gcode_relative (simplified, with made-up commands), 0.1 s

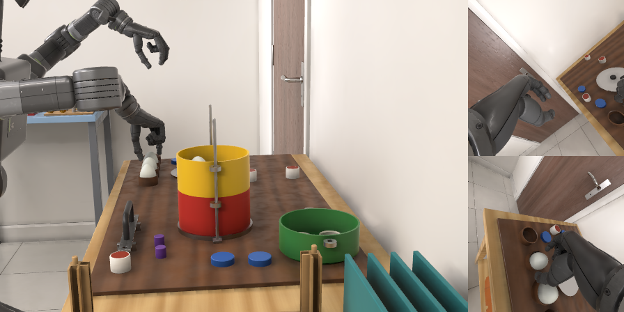R 450 61 60, 11 -5 -99, 70 71 4, 35, tips 15 13 125, 15 81 126, 6 44 74, -10 40 66, -21 39 60. L 467 264 299, 25 -5 -97, -95 16 -26, 25, tips 15 -27 125, 23 -66 125, 7 -67 125, -10 -40 66, -22 -39 59. Base. Camera 556 -1627 456, 8 97 -24, 100 -8 -2

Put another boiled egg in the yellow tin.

T1 G91 G1 X0.5 Y-0.1 Z-1.3 A0.0 B0.0 C0.0 S35.0
